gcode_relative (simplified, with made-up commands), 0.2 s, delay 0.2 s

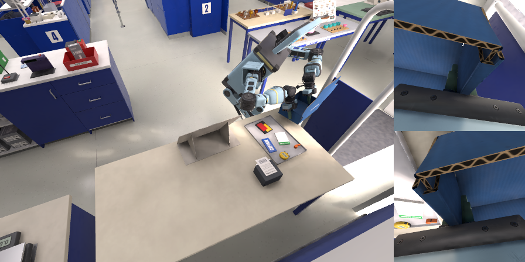R 452 -361 63, 41 -13 -90, 30 95 0, 9. L 528 -117 63, 41 -14 -90, 31 95 0, 9. Base. Camera 455 -1521 1065, -40 51 -76, 82 57 -5

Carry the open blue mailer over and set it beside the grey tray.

T1 G91 G1 X0.7 Y-0.1 Z-8.5 A0.0 B0.0 C0.0 S6.6
T2 G91 G1 X0.5 Y0.4 Z-9.0 A0.0 B0.0 C0.0 S6.6
M100 (base) 0.3 0.1 0.0
